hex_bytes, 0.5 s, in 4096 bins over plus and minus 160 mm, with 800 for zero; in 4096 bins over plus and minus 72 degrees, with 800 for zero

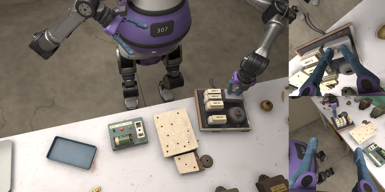R -19 643 568, 78 60 -19, -44 30 -85, 100. L 413 865 469, 0 100 0, 99 0 -14, 22. Camera 957, 1 89 46, 100 -1 0

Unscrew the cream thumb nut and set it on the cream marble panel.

8008008008008008000007FB7FC8028027FE8D4F85
